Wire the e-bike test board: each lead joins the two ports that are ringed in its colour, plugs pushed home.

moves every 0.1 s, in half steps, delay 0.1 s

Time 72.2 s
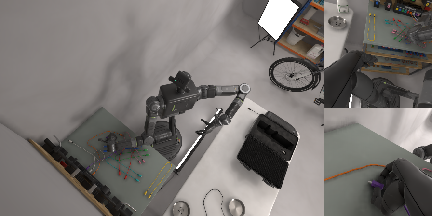C560 R432929399458590513530500595002t518535605i519557607m507546562r490543555l478543550e519893391 L628864412440566546538473589096t515512623i521394624m504394625r487393622l472396602e711810474

Rt500499500i498500500m500501500
Ri494502500m500501499
Rt501498499i498501499
Rt500498499i499501499
Rt500495500i499505499m500499501r500499501l500499501
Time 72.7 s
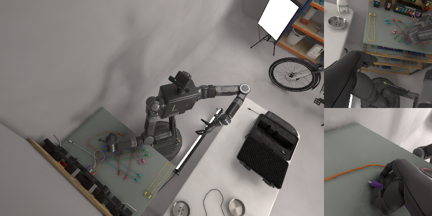C560 R432929399458590513530500595005t518533606i518560608m507546561r490543555l478543550e519893391 L628864412440566546538473589096t515512623i521394624m504394625r487393622l472396602e711810474

Rt499492501i499509500m500499505r500498504l500500503
Ri499507500m500497508l500498503
Rt500498500i500503500m500498508r500498506l501498506
Rt500501500m500499507r500500504l500499503
R500492500t500502500m500500505r500500503l500500502
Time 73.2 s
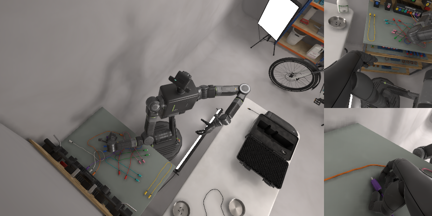C560 R432929399458590513530500595015t517525606i517568607m507543570r490541561l478540555e519893391 L628864412440566546538473589096t515512623i521394624m504394625r487393622l472396602e711810474

R502484499r500500502l500500502
R505472494r500500502
R513462487r500500502
R526456478r500500502l501500501e524480472
R535456470e535472460
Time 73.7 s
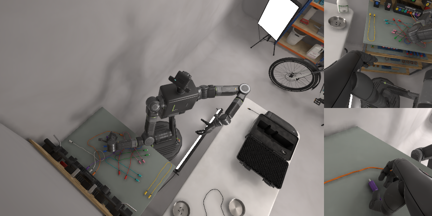C560 R434923398458590513530500595013t517527606i518567607m507543574r490541565l478540558e520892389 L628864412440566546538473589096t515512623i521394624m504394625r487393622l472396602e711810474

R529468475r500499501
R513484487l500499501
hold
hold
hold
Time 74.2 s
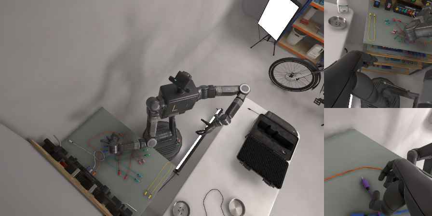C560 R438918394458590513530500595013t517527606i518567607m507543574r490540566l478539559e525888384 L628864412440566546538473589096t515512623i521394624m504394625r487393622l472396602e711810474

hold
hold
hold
R498500501
hold
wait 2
